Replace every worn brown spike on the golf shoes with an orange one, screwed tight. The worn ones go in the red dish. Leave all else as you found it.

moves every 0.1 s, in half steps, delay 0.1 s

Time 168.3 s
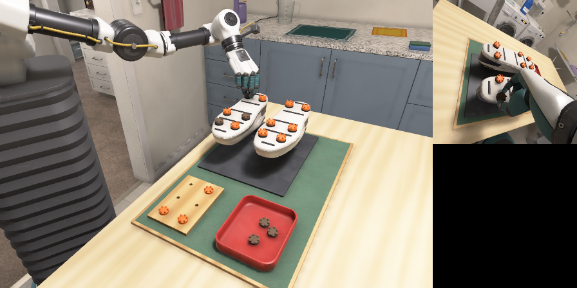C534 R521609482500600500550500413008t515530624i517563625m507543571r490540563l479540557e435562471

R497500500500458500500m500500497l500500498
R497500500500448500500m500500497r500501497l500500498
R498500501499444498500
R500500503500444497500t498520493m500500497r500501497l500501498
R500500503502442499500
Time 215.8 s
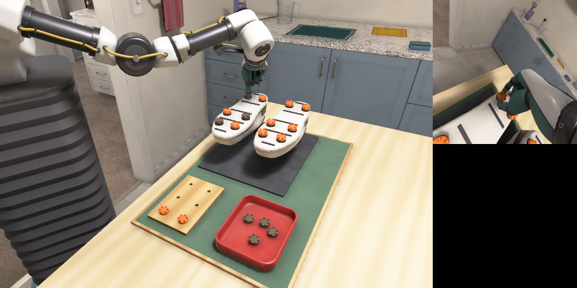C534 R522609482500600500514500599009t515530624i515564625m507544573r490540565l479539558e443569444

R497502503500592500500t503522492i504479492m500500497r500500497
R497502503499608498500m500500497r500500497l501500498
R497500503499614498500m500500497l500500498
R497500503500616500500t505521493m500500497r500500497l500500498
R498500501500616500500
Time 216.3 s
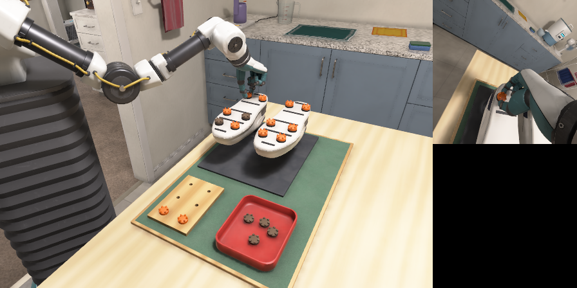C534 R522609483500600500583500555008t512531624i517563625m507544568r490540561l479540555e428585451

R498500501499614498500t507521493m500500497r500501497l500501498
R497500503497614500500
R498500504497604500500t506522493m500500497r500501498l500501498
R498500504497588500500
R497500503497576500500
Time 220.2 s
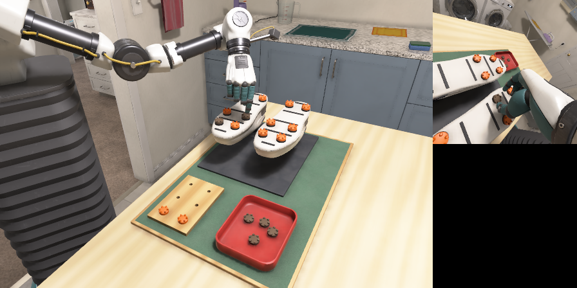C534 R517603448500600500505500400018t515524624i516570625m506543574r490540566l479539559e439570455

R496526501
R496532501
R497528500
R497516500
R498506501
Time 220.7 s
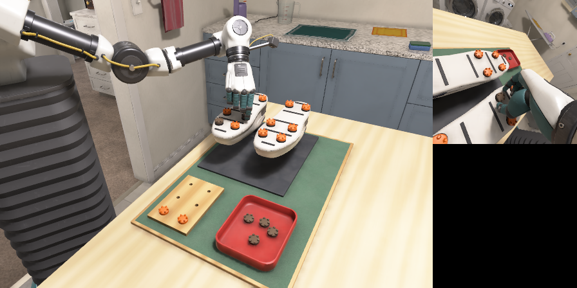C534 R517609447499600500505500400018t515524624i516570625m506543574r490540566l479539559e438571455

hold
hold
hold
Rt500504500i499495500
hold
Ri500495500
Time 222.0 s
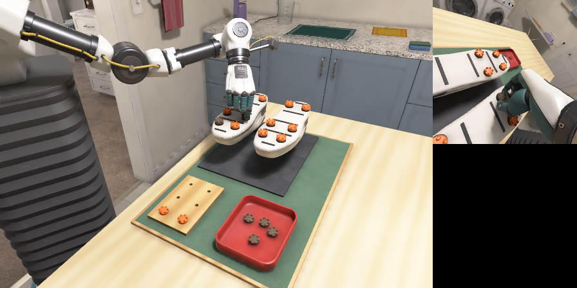C534 R517609447500600500505500400009t515529624i515563625m506544572r490540564l479539558e438572455

R497498503502490499500i504479492m500500497r500500497l501501498
R497498503502474499500t503521493m500500497l501500498
R497498503500460500500m500500497r500500497l500500498
R497498503499450498500m500500497r500500497l500500498
R500498503499444498500
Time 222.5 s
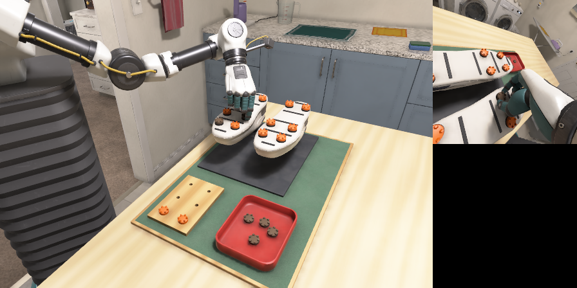C534 R516609447499600500525500403008t518530624i516563625m506544568r490540560l479539554e433579453

R500498503502442499500t497520494i503478492m500500497r500501498l500501498
R501498502502442499500
R501500502502442499500m500500497r500501498
R500500503500452500500
Ri504478491m500501498r499501499l500501499
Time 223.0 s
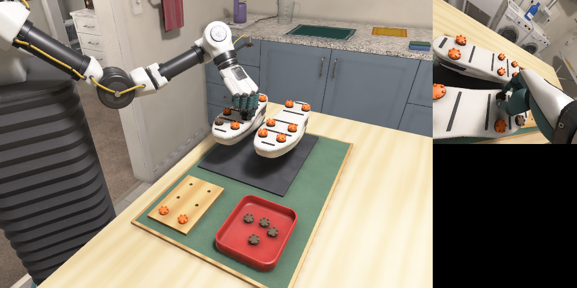C534 R517609447500600500568500426008t517530624i515563625m506544564r490541557l479540552e426588446

hold
hold
R497500503500470500500t500517494i504480493r500502499
R497500503500440500500t499516495i503481494
R498500501502414499500t500515495i503483494
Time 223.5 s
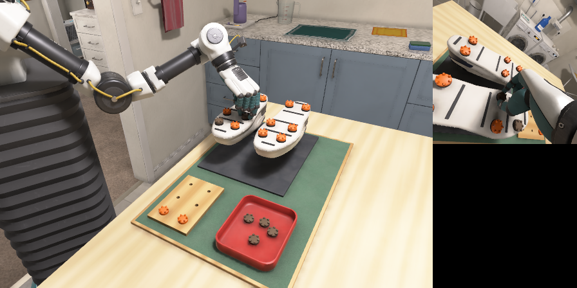C534 R517609447499600500580500440009t515530624i516563625m506545562r490543556l478541551e424591442

R498500501502404499500t501513496i502483494
R498500501500396500500i502484494
R497500503500396500500t501513496i502485495
R497500503500396500500
R496500501500398500500t501513496
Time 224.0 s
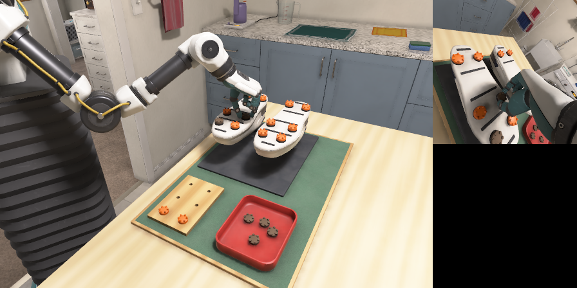C534 R517609448500600499598500521009t514529624i515563625m507545562r490543556l478541551e423592422

R496500501501396502500
R497500500501396502500
R497500500501396502500
R497500500501396502500i502486495
R497498500501404502500t501512497
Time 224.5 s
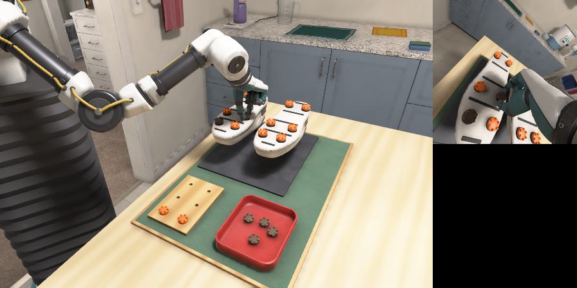C534 R517609448500600499544501590009t514529624i516563625m507545562r490543556l478541551e435580414

R497500500501412502500
R497500500500424500500
R497500500500436500500
R497500500499446498500
R497498500499458498500
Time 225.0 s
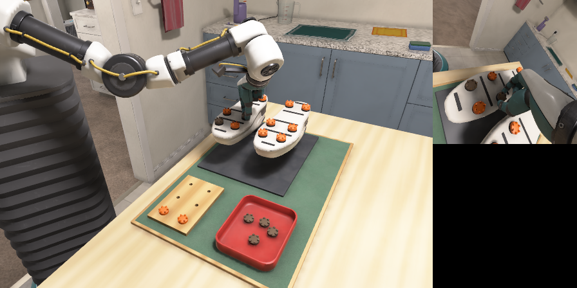C534 R517609448500600500478500598009t515529624i516563625m507545562r490543556l478541551e448562426

R497498500500478500500
hold
R497500500
hold
Rt501510498i501488497
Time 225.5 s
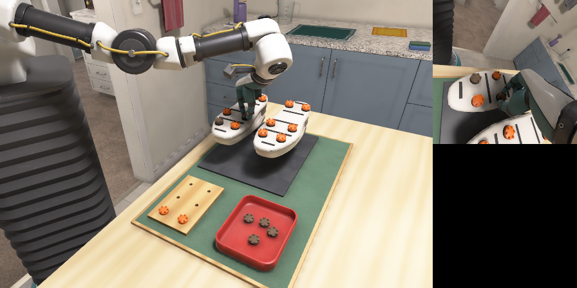C534 R517609448500600500464500593010t515529624i515563625m507545562r490543556l478541551e451556429

Rt500504499i500496499
R497500500499502498500t500499500i500501500
R498500501499518498500t500497500i501503500
R498500501500534500500t500496500i501503500
R497500500500546500500
R497500500500556500500m500499502r500499502l500499502
R496502501500572500500i499501500m500499505r500498503l500500503
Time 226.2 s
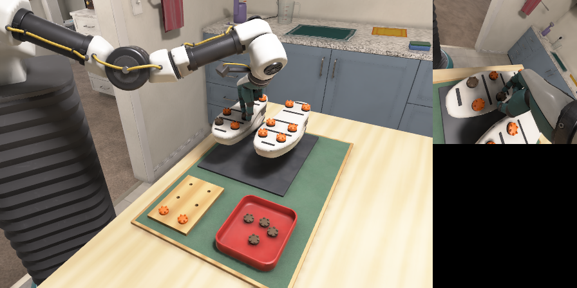C534 R517609447500600499488501599016t515525624i516567626m506545562r490543556l478541551e444570421

R497502503502588499500m500498507r500497504l500499503
R495502504502600499500m500499507r500498506l501497503
R497498503502606499500m500500503l501498503
R497498503500612500500m500500502r500500504l501499503
R498500504500616500500m500500502r500501503
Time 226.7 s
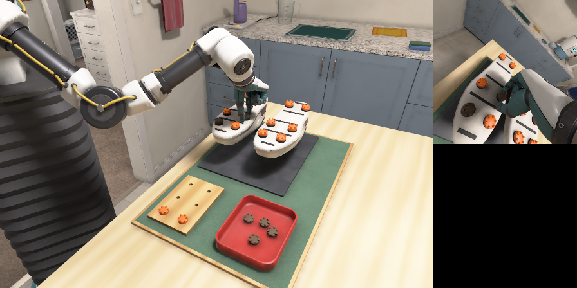C534 R517609447500600500564500577016t515525624i515568626m507543570r490540563l479539556e428587413

R498502504500618500500r500500502l500500502
R500502503500618500500m500500502r500500502
R498502501500616500500m500501502l500500502
R498500501498620501500
R497500503498618501500
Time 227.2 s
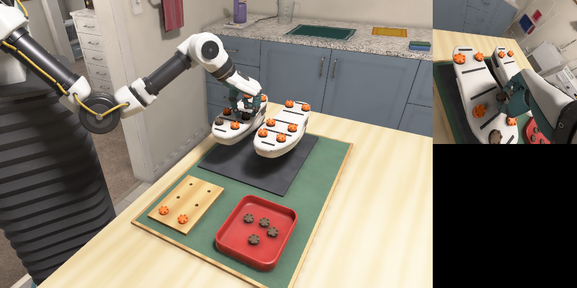C534 R517609447500600502599500486016t515525624i515568626m507543573r490540566l478539559e422593434

R498500504498618501500
R498502504497618503500
R500500503497618503500
R498500504497608503500
R497498503498594501500
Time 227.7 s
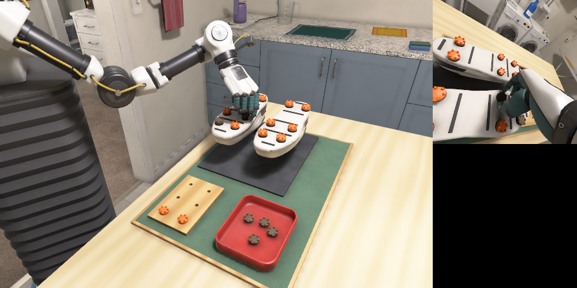C534 R517609448500600501541501409016t515525624i515568626m507543574r490540566l479539560e432579452

R496498501497562500500
R497498500
R497500500500506500500
R498500501
hold
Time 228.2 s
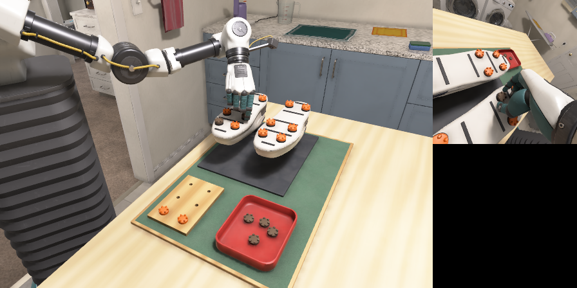C534 R517609448500600500505500400016t515525624i515568626m507543574r490540566l479539560e438572455

Rt500504500i500495500
R498500501500498500500
Rt500504500i500494500
Rt500504500i500499499
R497500503500486500500t500501500i500496499
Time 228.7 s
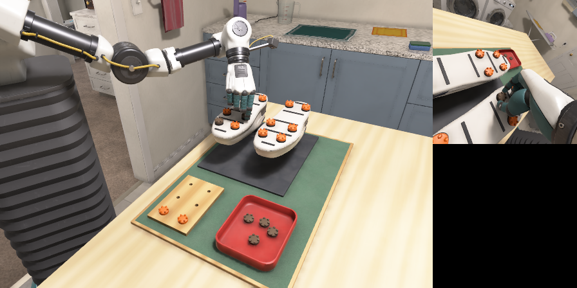C534 R517609448500600500506500400011t515528624i515565626m507544574r490540566l479539560e438572455

R497500503500458500500t501506499i501491498m500500499r500500499l500501499
R497502503500426500500t501511497i502486496m500500497r500500497l501500497
R497502500502402499500t501513496i502484495l501501497
R497500500500388500500t501514496i503483495m500500497r500500497
R497500503500384500500m500500497r500500497l501500497
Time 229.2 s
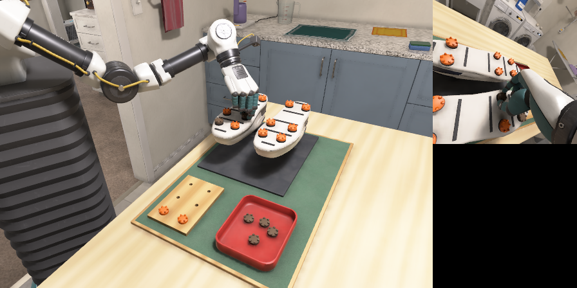C534 R517609448500600501565501424009t515530624i515563625m507544571r490540563l479540557e427587447

R497500503500382500500i503485495m500500497r500500497l500500498
R497500503500382500500i502485495m500500497r500500497l500500498
R497500503500384500500m500500497r500500497l500500498
R498500501502384499500
R497500500502382499500m500500497r500501497l500501498
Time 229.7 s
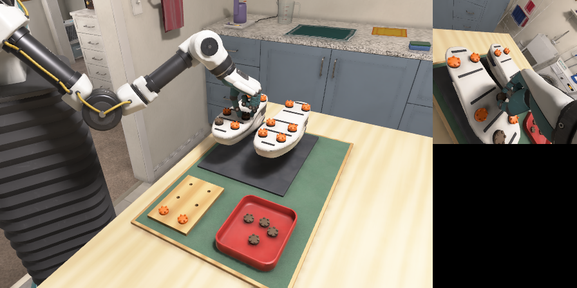C534 R517609448499600500599501515009t515530624i515563625m507544566r490540559l479540553e423593426

R497500500500382500500
R498500501501384502500
R498500501501386502500m500501498r499501499l500501499
R497500500501390502500
R498500501501396502500
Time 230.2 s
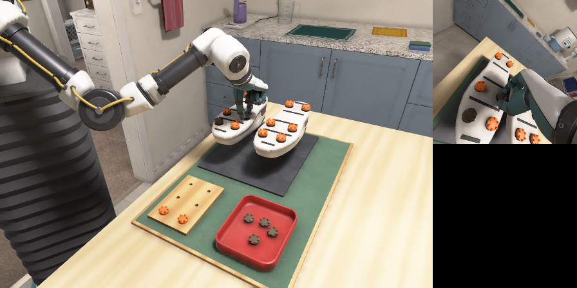C534 R517608448500600499540501591009t515530624i515563625m507545563r490542557l478541551e434581414

R500500500500404500500r500502499
R498500501502418499500
R498500501500434500500
R498500501500446500500
R498500501500458500500
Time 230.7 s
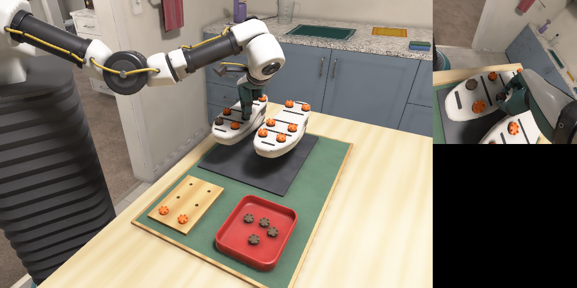C534 R517608448500600500475500597009t516530624i515563625m507545563r490543556l478541551e448562426

R497500500499474498500
hold
hold
R498500501500502500500t500513496i502487496
R498500501500506500500t500506499i501494499
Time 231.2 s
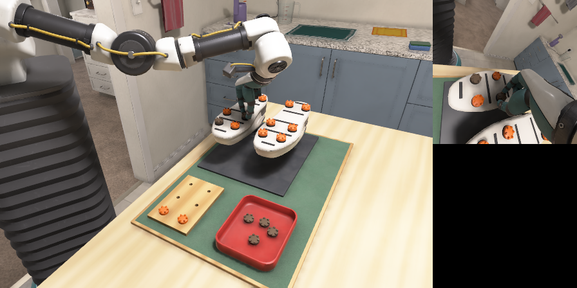C534 R517608448500600500464500593009t515530624i515563625m507545563r490543556l478541551e451557429

R498500501500520500500t500499500i500501500
R498500501500536500500t500497500i500503500
R497502500500548500500t500496500i500504500
R497502500500560500500
R496502501500576500500i500502500
